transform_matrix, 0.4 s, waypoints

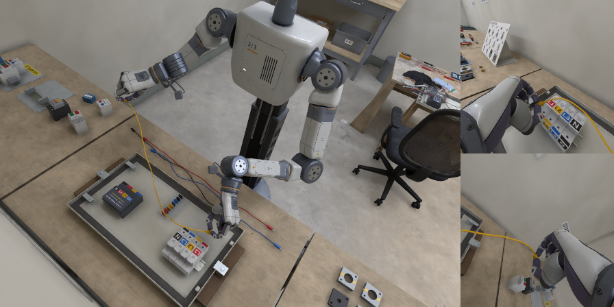R 498 -311 283, 32 -49 -81, 87 -17 45, 0, tips 18 36 106, 19 55 109, 6 45 62, -10 43 56, -22 42 51. L 620 192 128, 66 -17 -73, -38 -91 -13, 0, tips 17 -37 106, 19 -56 108, 7 -45 62, -10 -43 56, -22 -42 51. Base. Camera 938 361 942, -58 -29 -76, -58 80 14
right matrix: 0.362 0.874 0.325 0.498 0.854 -0.171 -0.491 -0.311 -0.374 0.455 -0.808 0.283; gripper: 0.000; thumb: 0.018 0.036 0.106; index: 0.019 0.055 0.109; middle: 0.006 0.045 0.062; ring: -0.010 0.043 0.056; little: -0.022 0.042 0.051
left matrix: 0.644 -0.383 0.662 0.620 -0.365 -0.914 -0.175 0.192 0.673 -0.130 -0.729 0.128; gripper: 0.000; thumb: 0.017 -0.037 0.106; index: 0.019 -0.056 0.108; middle: 0.007 -0.045 0.062; ring: -0.010 -0.043 0.056; little: -0.022 -0.042 0.051
base: 0.000 0.000 0.000

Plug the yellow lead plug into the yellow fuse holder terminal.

right matrix: 0.389 0.851 0.353 0.503 0.853 -0.188 -0.486 -0.322 -0.347 0.490 -0.800 0.319; thumb: 0.021 0.059 0.090; index: 0.024 0.033 0.090; middle: 0.006 0.044 0.063
left matrix: 0.598 -0.285 0.749 0.651 -0.220 -0.957 -0.189 0.165 0.771 -0.051 -0.635 0.099; thumb: 0.021 -0.060 0.090; index: 0.024 -0.034 0.092; middle: 0.007 -0.044 0.063
